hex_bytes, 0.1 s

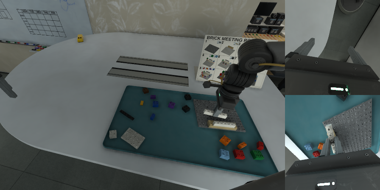R 338 478 373, 0 100 1, 30 0 95, 14. L -410 274 225, 0 100 0, -19 0 -98, 110. Base. Camera 581, 0 70 71, 100 0 0

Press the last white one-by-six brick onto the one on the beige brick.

72C7DC8418057F476DFF2800800800800800800000800800800
